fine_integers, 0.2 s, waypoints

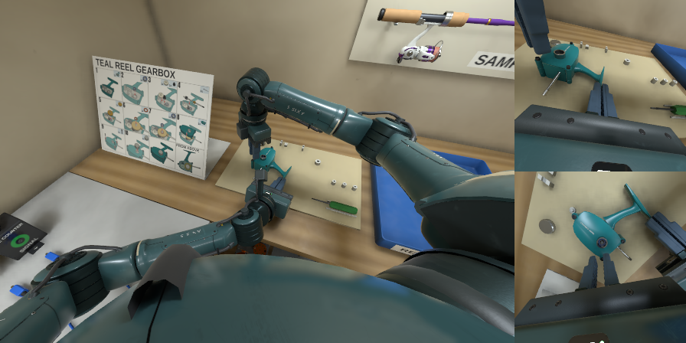R 515 -170 70, 1 0 -100, -100 -9 -1, 12. L 412 -215 29, 64 -69 -34, -74 -68 0, 2. Base. Head -20 49. Camera 103 -27 479, 62 -23 -75, -35 -94 0
51533,-17025,6976,-23189,21084,-161,1248,41197,-21535,2874,20604,-9068,14476,175,0,0,0,-3540,8484

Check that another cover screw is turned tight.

52238,-18811,7507,-26763,16432,-183,1248,41180,-21559,2859,20476,-9157,14429,287,-31,-1,2,-3546,8481
